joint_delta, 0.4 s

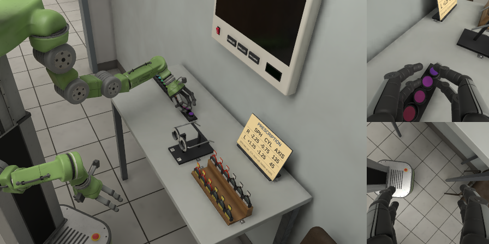R joints -15 -39 72 85 142 143 139, 384 -41 105, 4 31 -95, 99 12 9, 126, tips 18 -74 147, 18 74 147, -18 74 147, -18 -74 147. L joints 72 13 46 32 77 -99 38, 421 655 53, 73 -9 -68, -12 -99 0, 20, tips 18 18 146, 18 -18 147, -18 -19 147, -18 19 147. Torso joints 695. Base. Camera 945 -613 1100, -31 70 -64, 91 42 3

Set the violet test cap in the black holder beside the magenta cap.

L500507481495495516480514t500508500i500492500m500504496r500497495 B500500500
